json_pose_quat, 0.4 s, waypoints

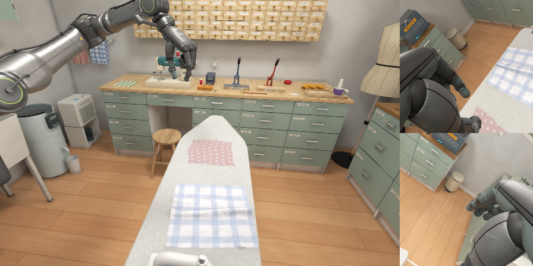R 709 45 1567, 0 0 -100, 100 0 0, 114, tips 18 -13 147, 25 124 148, 5 125 149, -15 125 145, -33 123 122. L 518 558 1293, -1 1 -100, -91 42 1, 20, tips 18 -29 148, 18 -82 149, 7 -52 89, -12 -48 79, -25 -46 71. Camera 686 -169 1469, -11 87 -48, 99 14 1
{"right": {"position": [0.709, 0.045, 1.567], "rotation": [0.000, 0.707, 0.707, -0.001], "gripper": 0.114, "thumb": [0.018, -0.013, 0.147], "index": [0.025, 0.124, 0.148], "middle": [0.005, 0.125, 0.149], "ring": [-0.015, 0.125, 0.145], "little": [-0.033, 0.123, 0.122]}, "left": {"position": [0.518, 0.558, 1.293], "rotation": [0.000, 0.540, -0.842, -0.007], "gripper": 0.020, "thumb": [0.018, -0.029, 0.148], "index": [0.018, -0.082, 0.149], "middle": [0.007, -0.052, 0.089], "ring": [-0.012, -0.048, 0.079], "little": [-0.025, -0.046, 0.071]}}

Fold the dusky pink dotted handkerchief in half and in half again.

{"left": {"position": [0.544, 0.596, 1.119], "rotation": [-0.002, 0.462, -0.887, -0.005], "middle": [0.007, -0.052, 0.088]}}
